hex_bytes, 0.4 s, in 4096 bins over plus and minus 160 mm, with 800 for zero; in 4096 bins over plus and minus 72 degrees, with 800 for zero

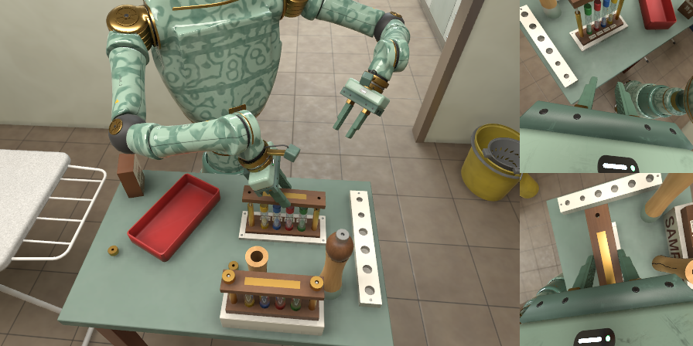R 39 653 513, 46 89 -4, -9 0 -100, 40. L 202 635 710, -50 77 -41, -63 0 77, 33. Base. Camera 808, -2 75 66, 100 3 0

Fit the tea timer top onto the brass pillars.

7DE808853800800800B6F800800800800800800B2B800800800
